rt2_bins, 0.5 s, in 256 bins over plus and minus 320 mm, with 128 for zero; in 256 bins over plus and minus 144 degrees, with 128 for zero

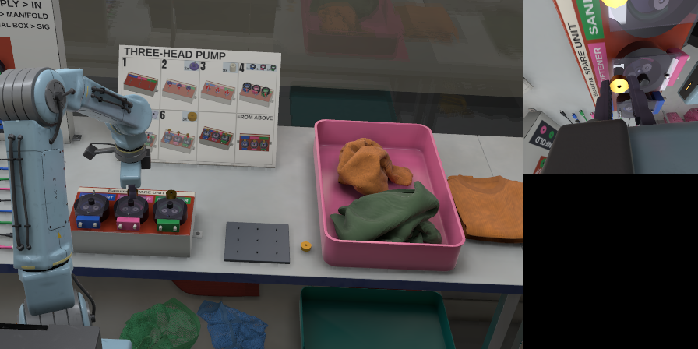R 496 -73 119, 0 0 -100, -99 -13 0, 22. Camera -809 -322 1177, 79 -3 -61, 1 -100 5

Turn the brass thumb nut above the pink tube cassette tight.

0 126 124 128 128 128 74 255
